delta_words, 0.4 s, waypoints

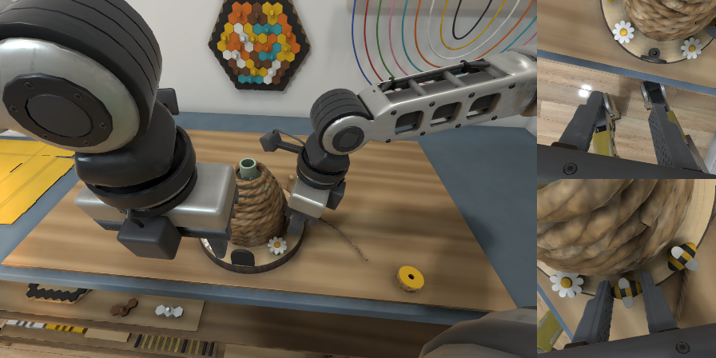R 51 357 273, -16 98 6, 35 0 94, 28. L -84 249 158, 2 99 17, 100 0 -10, 47. Base. Head -24 43. Camera 416, 0 68 73, 100 0 0

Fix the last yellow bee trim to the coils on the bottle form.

R down 2 ccw 1 open 10 L right 0 tipaway 0 B500500500 E500500
